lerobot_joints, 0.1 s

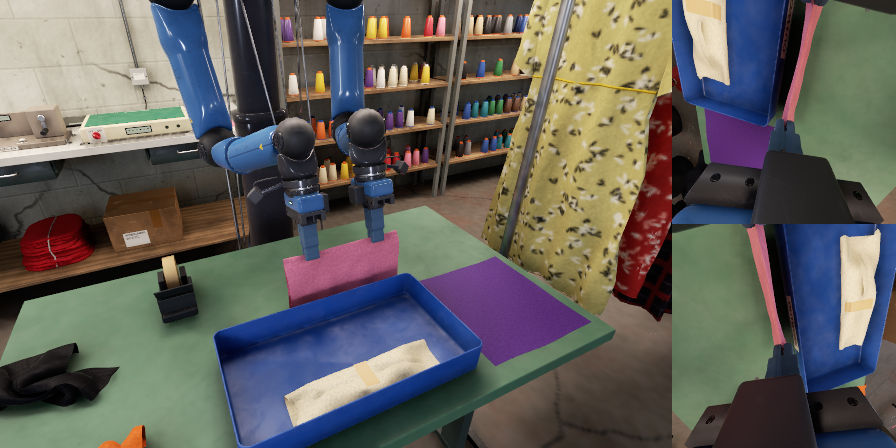R joints -19 12 100 -5 -98 -72, 535 -79 138, 25 0 -97, 97 0 25, 2. L joints -20 13 100 -5 -99 -71, 535 70 140, 25 0 -97, -97 0 -25, 2. Torso joints 751. Base. Camera 1117 -287 548, -79 36 -49, 42 91 -1
{"right_j1.pos": -19.0, "right_j2.pos": 12.3, "right_j3.pos": 99.9, "right_j4.pos": -4.7, "right_j5.pos": -98.3, "right_j6.pos": -72.5, "right_grip.pos": 2, "left_j1.pos": -20.1, "left_j2.pos": 12.8, "left_j3.pos": 99.6, "left_j4.pos": -5.2, "left_j5.pos": -98.5, "left_j6.pos": -71.1, "left_grip.pos": 2, "t1.pos": 751.1, "forward.pos": 0.0, "left.pos": 0.0, "turn_left.pos": 0.0}

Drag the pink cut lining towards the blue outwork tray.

{"right_j1.pos": -19.4, "right_j2.pos": 10.7, "right_j3.pos": 100.9, "right_j4.pos": -5.1, "right_j5.pos": -97.3, "right_j6.pos": -72.0, "right_grip.pos": 3, "left_j1.pos": -20.5, "left_j2.pos": 11.2, "left_j3.pos": 100.5, "left_j4.pos": -5.4, "left_j5.pos": -97.4, "left_j6.pos": -70.7, "left_grip.pos": 3, "t1.pos": 751.1, "forward.pos": -0.1, "left.pos": 0.0, "turn_left.pos": 0.0}
